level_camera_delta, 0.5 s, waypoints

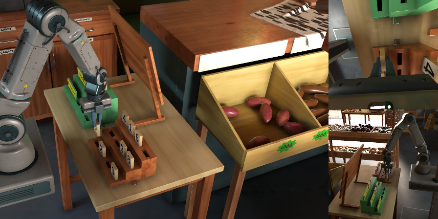R -201 993 1262, 0 100 -1, 89 0 45, 11. Base. Camera 1103, 4 58 81, 100 -7 0

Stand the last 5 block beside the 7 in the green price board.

R486448629500500500489 B500500500
